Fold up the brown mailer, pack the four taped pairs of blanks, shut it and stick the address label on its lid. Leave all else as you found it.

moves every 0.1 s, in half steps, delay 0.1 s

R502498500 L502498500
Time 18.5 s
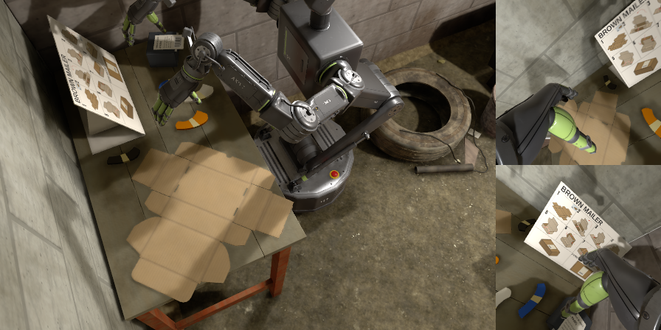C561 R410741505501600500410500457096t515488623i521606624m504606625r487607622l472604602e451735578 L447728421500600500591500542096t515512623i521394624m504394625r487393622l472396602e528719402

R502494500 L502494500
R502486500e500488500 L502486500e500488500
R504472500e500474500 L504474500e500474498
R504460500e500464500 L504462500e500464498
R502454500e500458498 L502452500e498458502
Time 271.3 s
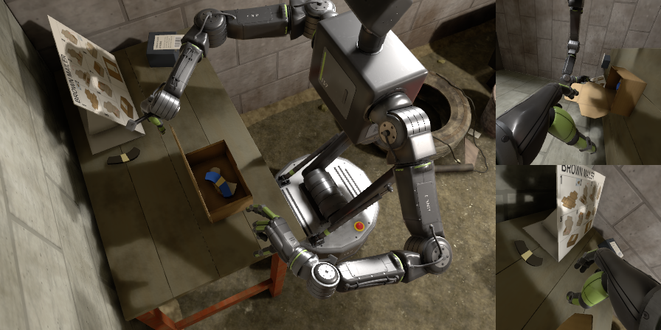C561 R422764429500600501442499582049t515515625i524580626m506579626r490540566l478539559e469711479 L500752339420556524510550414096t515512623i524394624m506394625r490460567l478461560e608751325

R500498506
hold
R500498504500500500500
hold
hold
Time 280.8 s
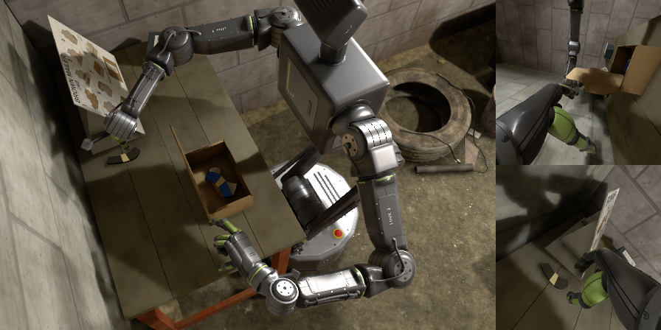C561 R393771418500600500445500583049t515515625i524580626m506579626r490540566l478539559e444717464 L476752329420556523511550414096t515512623i524394624m506394625r490460567l478461560e584751316

R484562506500508502500
R486562510500506500500
R488562514
R488560518500502502500
R492550514500502502500
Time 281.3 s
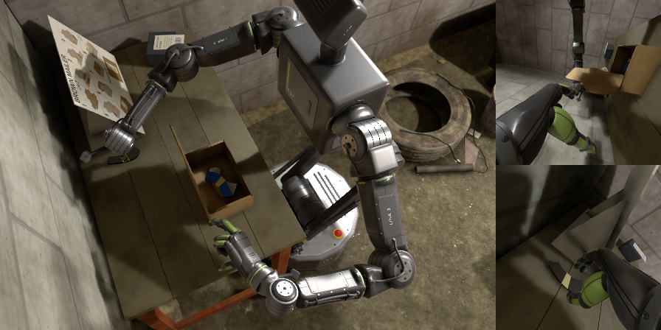C561 R389789420500600500450500586049t515515625i524580626m506579626r490540566l478539559e447727459 L476752329420556523511550414096t515512623i524394624m506394625r490460567l478461560e584751316

R500540506
R502526502
R502512500
R502504502
Rt501499500
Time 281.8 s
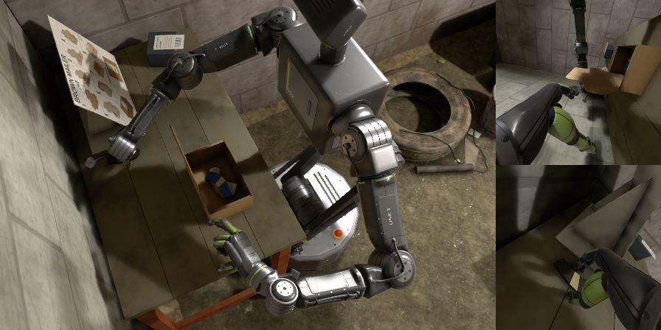C561 R388797421500600500450500587049t514515625i524580626m506579626r490540566l478539559e448730457 L476752329420556523511550414096t515512623i524394624m506394625r490460567l478461560e584751316

Rt501506500i500495500m500494500
hold
Rt500505500i500494500m500494500
Rt500505500i500494500m500494500
Rt500505500i500494500m500494500
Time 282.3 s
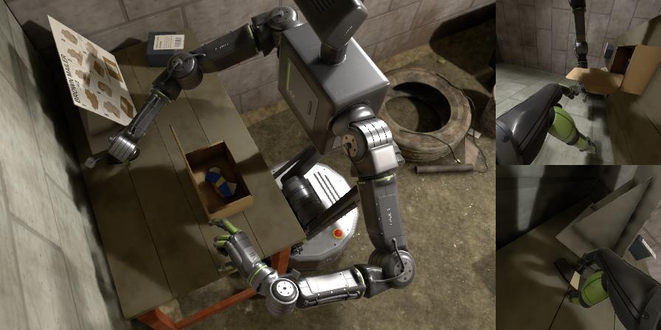C561 R388797421500600500450500587041t515518625i524574626m506573626r490540566l478539559e448730457 L476752329420556523511550414096t515512623i524394624m506394625r490460567l478461560e584751316

Ri500494500m500494500
Rt501506500i500493500m500494500
Rt501507500i500493500m500494500
Rt500507499i500493499m500494499
Rt500503499i500498499m500494499
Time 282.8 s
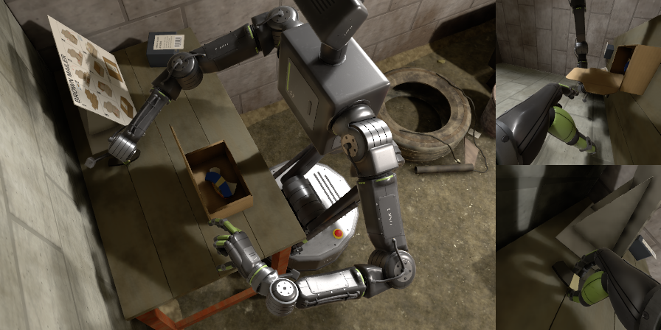C561 R388797421500600500450500587029t515520625i524565626m506564626r490540566l478539559e448730457 L476752329420556523511550414096t515512623i524394624m506394625r490460567l478461560e584751316

Rt501508499i499497499m500498499
Rt501513498i499495499m500497499r500501498l501500498
Rt502517497i499494499m500496498r500500497
Rr500500497l501500497
Ri499493498m500494498r500500497
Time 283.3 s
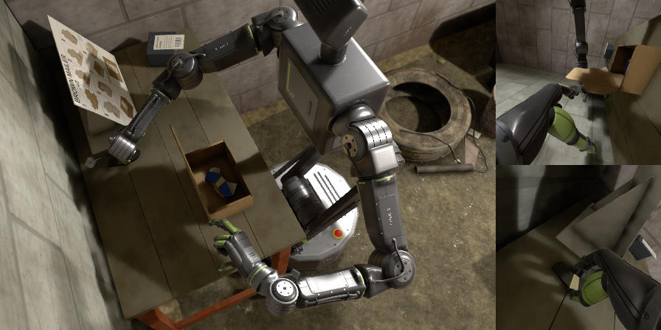C561 R388797421500600500450500587027t515521625i524564626m506563626r490540564l479539557e448730457 L476752329420556523511550414096t515512623i524394624m506394625r490460567l478461560e584751316

Rr500500497l500500498
Rr500500497l500500498
hold
Rt501516497r500500497l500501498
hold
Rr500501498l500501498
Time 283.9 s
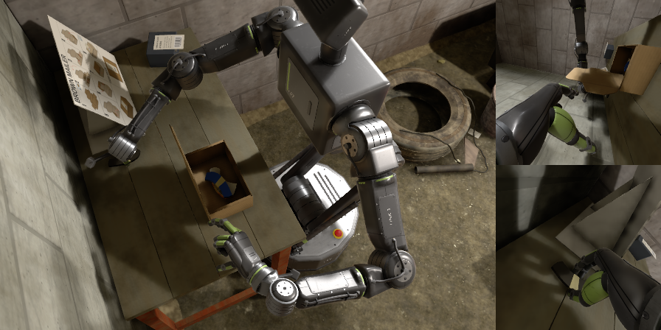C561 R388797421500600500450500587027t515521625i524563626m506563626r491540559l479540553e448730457 L476752329420556523511550414096t515512623i524394624m506394625r490460567l478461560e584751316

hold
hold
R502478506r499501499l500501499e494482504
R502454504
R506430494
R514422486t502516497m500494497r500501499
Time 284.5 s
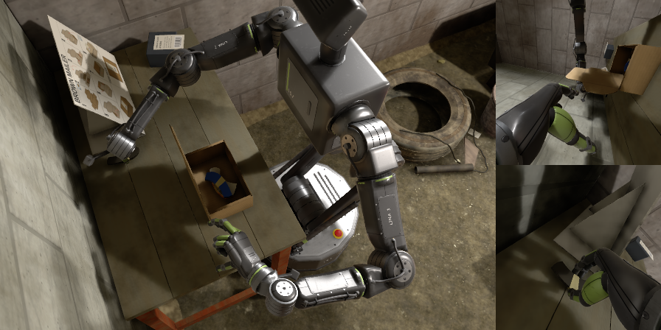C561 R388791421500600500450500587027t514521625i524563626m506563626r490541557l478541551e447725459 L476752329420556523511550414096t515512623i524394624m506394625r490460567l478461560e584751316

R518414492500496500500
R518414502500492500500
R522412516498488500500e484450544
R526416522500486498500e488452552
R518446518e496470530
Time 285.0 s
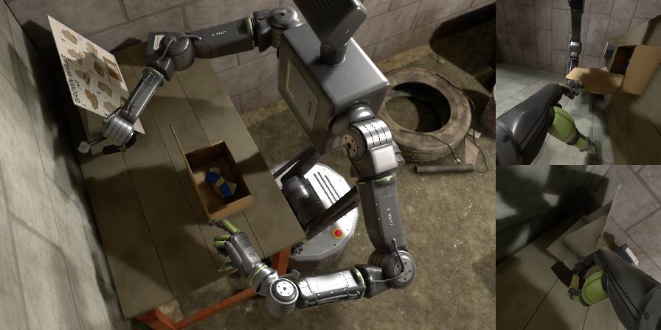C561 R393768421499600500444500583027t514522625i524564626m507563625r490542556l478542551e443713470 L476752329420556523510550414096t515512623i524394624m506394625r490460567l478461560e584751316

R508482506
R502498502500500500500
hold
hold
hold
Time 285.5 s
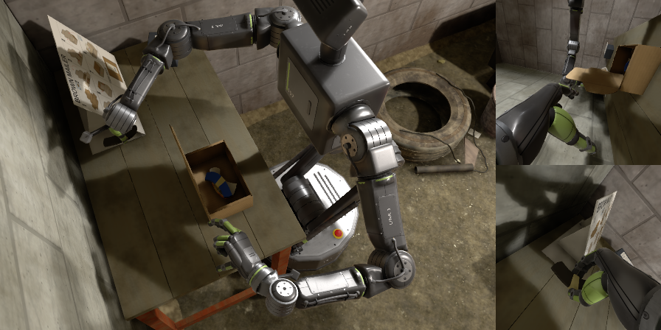C561 R395764422500600500442500582027t514522625i524564626m507563625r490542556l478542551e443711471 L476752329420556523511550414096t515512623i524394624m506394625r490460567l478461560e584751316

hold
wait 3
R500498504t503515497r500501499
hold
hold
hold
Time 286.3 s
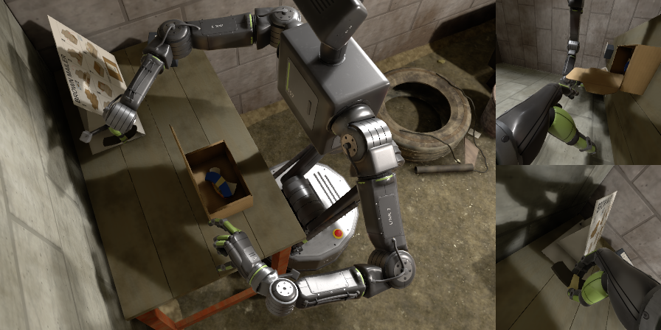C561 R395764422500600500442500582027t515522625i524564626m507563625r490543556l478542551e443711471 L476752329420556523511550414096t515512623i524394624m506394625r490460567l478461560e584751316

hold
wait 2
B493501500
B479502500
B463504499
B454505499
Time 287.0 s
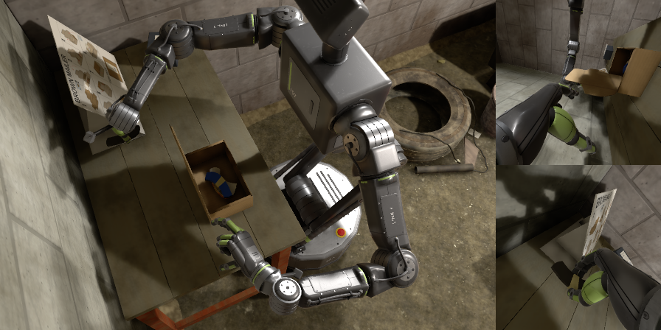C561 R401765424501600500443500582027t515522625i524564626m507563625r490543556l478542551e451711474 L482753332421556523511550414096t515512623i524394624m506394625r490460567l478461560e593751319

B455505500
B465504500
B481503500
hold
hold
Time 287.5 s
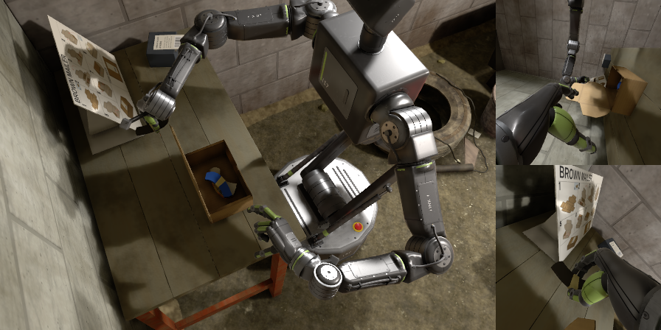C561 R418763430499600500442500582027t515522625i524564626m507563625r490543556l478542551e466712478 L500752337420555523510550414096t515512623i524394624m506394625r490460567l478461560e606752324

hold
hold
hold
hold
hold
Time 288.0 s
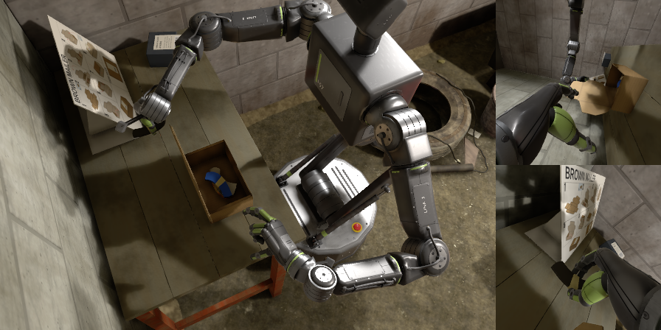C561 R417763430500600500443500582027t515522625i524564626m507563625r490543556l478542551e465711479 L498752337420556523510550414096t515512623i524394624m506394625r490460567l478461560e606751323

hold
hold
hold
hold
hold
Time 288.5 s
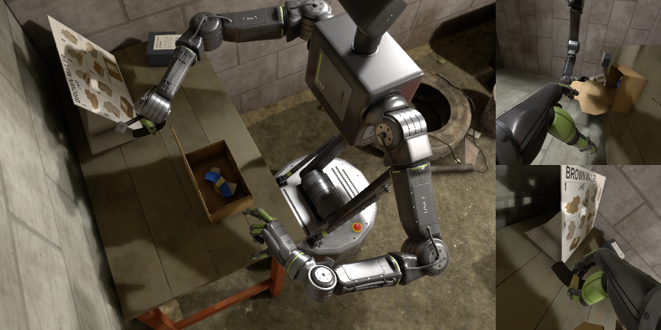C561 R417764430500600500443500582027t515522625i524564626m507563625r490543556l478542551e465711479 L498752337420556523510550414096t515512623i524394624m506394625r490460567l478461560e606751323

hold
hold
R504498508500498500500
R520498538500484500500e494488558 Le500500500
R537498570500470500500e495476606
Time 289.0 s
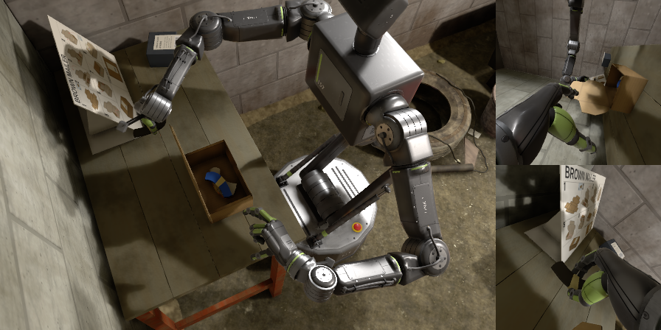C561 R418764433500600501438499579027t515522625i524564626m507563625r490543556l478542551e465710484 L498752337420556523510551414096t515512623i524394624m506394625r490460567l478461560e606751323

R549498578498464500500e503478620
R553498566498462498500
R554500546500462498500
R554502526500462500500
R560506509500462500500
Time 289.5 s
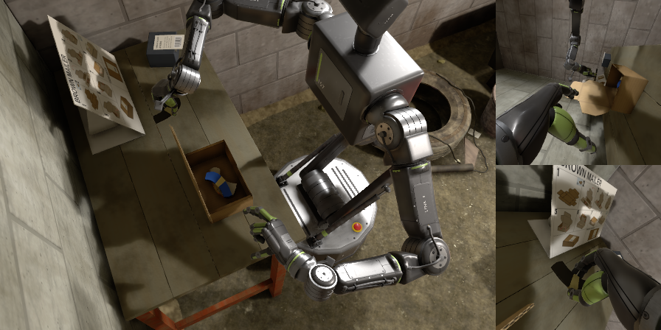C561 R432764448499600499415500553027t515522625i524564626m507563625r490543556l478542551e467708511 L498752337420556523510550414096t515512623i524394624m506394625r490460567l478461560e606751323

R564508495500462498500t501515497m499494498
R566510485502460498500
R564510475500462500500e502496506
R558510464500462500500
R550508456500462498500
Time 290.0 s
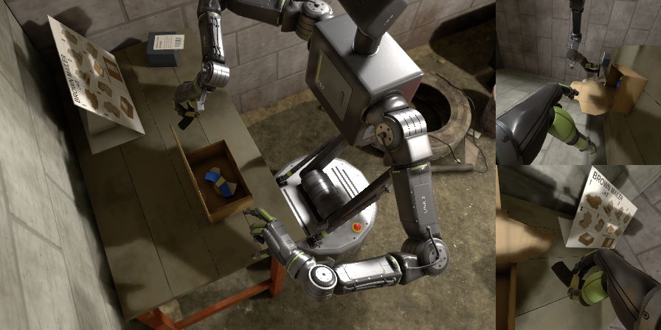C561 R449767442500600500402500518027t515522625i524564626m506563626r490543556l478542551e468708514 L498752337420556523510550414096t515512623i524394624m506394625r490460567l478461560e606752323

R540504450500462498500
R532504446500462500500
R531504440500462500500
R531502432498462500500
R531500426498462500500
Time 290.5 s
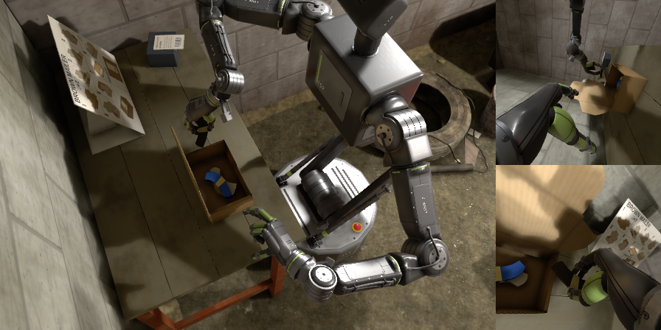C561 R459769426500600500402500482027t515522625i524564626m506563626r490543556l478542551e466709505 L498752337420556523510550414096t515512623i524394624m506394625r490460567l478461560e606752323

R533500424500462500500
R533502424500462500500
R531502426498462500500
R529504432498462500500
R527508438498462500500
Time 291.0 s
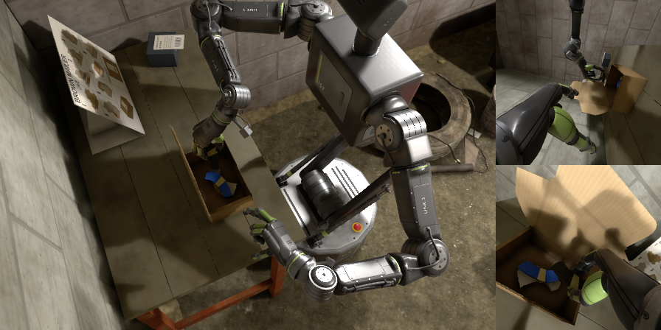C561 R467770405500600501415500448027t515522625i524564626m506563626r490543556l478542551e465711492 L498752337420556523510550414096t515512623i524394624m506394625r490460567l478461560e606752323

R520532444498468500500e498514460
R516560452500478500500
R510574470500488500500
R504574492498494500500
R500550504
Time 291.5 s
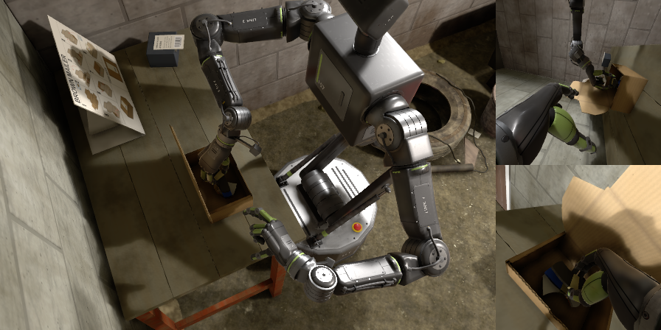C561 R471785394500600501426500433027t515522625i524564626m506563626r490543556l478542551e465720483 L498752337420556523510550414096t515512623i524394624m506394625r490460567l478461560e606751323

R500524506t501512497i499495498m500495498
R500508504t500505499i500498499m500498499
Rt500499500i500501500m500501500
Rt500497500i500503500m500503500
Rt500495500i500505500m500505500
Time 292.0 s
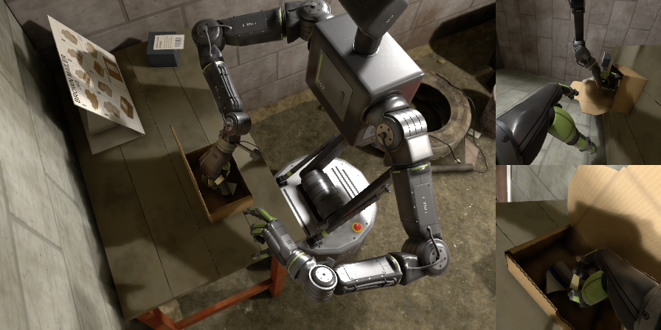C561 R470789394500600500426500433030t515520625i524566626m506565626r490543556l478542551e465722483 L498752337420556523510550414096t515512623i524394624m506394625r490460567l478461560e606751323

Rt500492500i500512500m500512500r500499502l500499503
Rt500497500i500509500m500510500r500498506
Rt500501500m500506500r500499504l501498506
Rt500504500r500499506
Rr500499505l500500503
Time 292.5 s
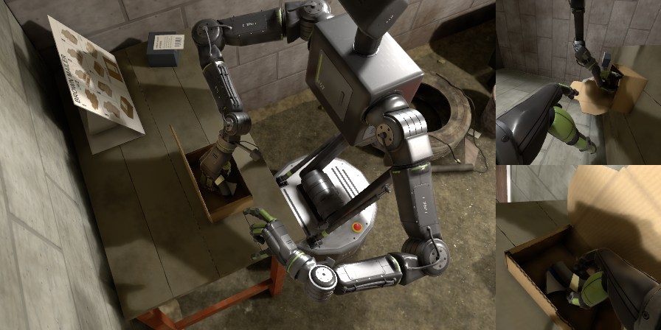C561 R470789394500600500426500433044t515516625i524576626m506576626r490541561l479539557e465722483 L498752337420556523510550414096t515512623i524394624m506394625r490460567l478461560e606751323

Rr500499505l500500502
Rr500500502l500500502
Rr500500501
Ri499499500
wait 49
R498454506e496466506 Lt500494501i500505501m500504500
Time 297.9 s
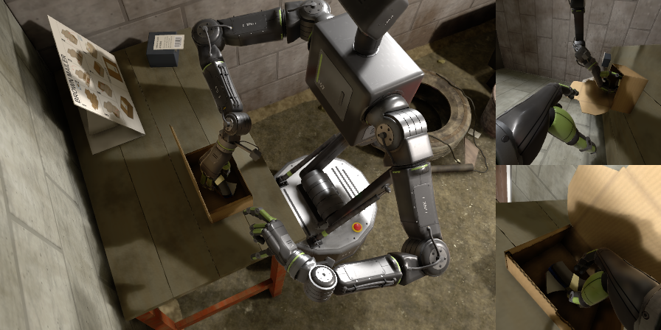C561 R470789394500600500426500433042t515518625i523575626m506576626r490540566l478539559e465722483 L498752337420556523510550414096t515512623i524394624m506394625r490460567l478461560e606751323

R494414512t500495500i500506500m500505500 Lt500483501i500514501m500513500
R490414532498494500500t500486500i500514500m500514500 Li500514500m500513500
R486436554496486502500 Lt500494500i500510499m500512500
R481460576494478504500 Lt500497500i500504500m500506500
R481478586492470506500e517490618
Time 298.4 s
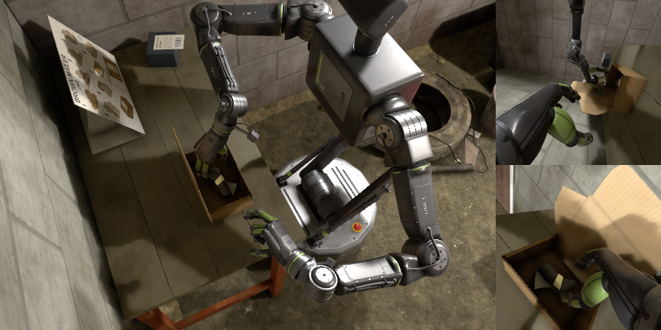C561 R467772403499600498431497428067t515506625i523588626m506588626r490540566l478539559e465712500 L498752337420556523510550414073t515498624i523410625m506409625r490460567l478461560e606752323

R481488592490466506500e529492628
R481490592490466506500 Le498500502
R483492584490466506500
R485492574492466506500
R486486554490468512500
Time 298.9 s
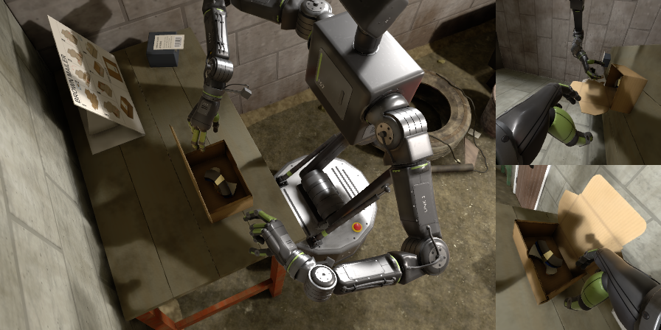C561 R462769426495599487457486411070t515504625i523589626m506590626r490540566l478539559e476711532 L498752337420556523510550414070t515496624i523411625m506411625r490460567l478461560e606752324

R490488536488472516500
R492486526486476520500
R494486524486476522500
R498486522486476522500
R496486522486476522500
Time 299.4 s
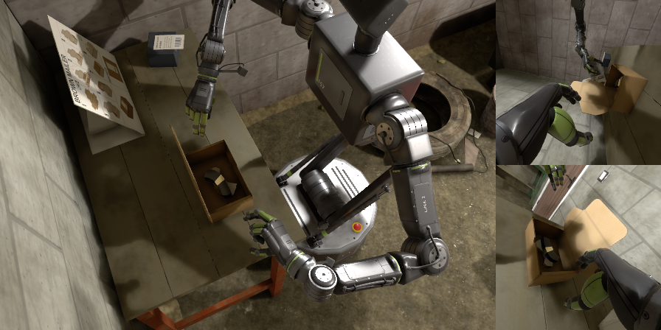C561 R459765434483595473484470406070t515504625i523589626m506590626r490540566l478539559e486711544 L498752337420556523510550414070t515496624i523411625m506411625r490460567l478461560e606751324

R496488520486478522500
R496486516486478520500
R496486514486478520500
R496486514486480522500
R496486514486480522500
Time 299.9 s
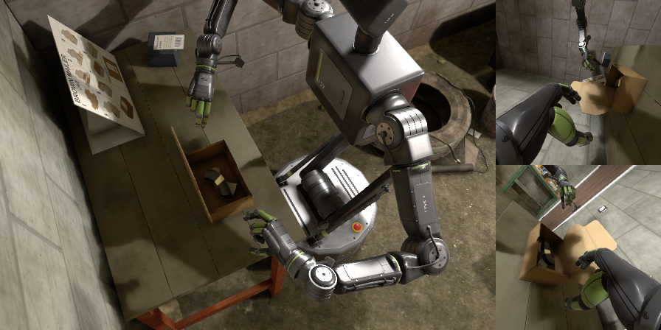C561 R456761438472585456510457410070t515504625i523589626m506590626r490540566l478539559e492714550 L498752337420556523510550414070t515496624i523411625m506411625r490460567l478461560e606751324

R496486512486478522500
R494484510486476524500
R492482508484476524500
R492482506484476524500e504522500
R492482504484476524500e500528496
